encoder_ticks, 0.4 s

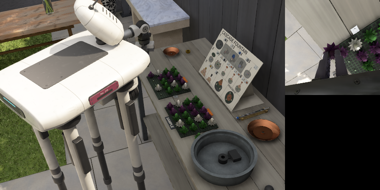R joints -85 97 81 103 82 97 123, 657 270 929, 1 0 -100, 61 -79 0, 12. Torso joints 575. Base. Camera -524 -981 1959, 53 60 -60, 69 -72 -10
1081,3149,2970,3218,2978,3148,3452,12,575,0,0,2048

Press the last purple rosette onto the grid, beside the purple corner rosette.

1066,3138,2966,3391,2962,3131,3243,0,575,0,0,2048
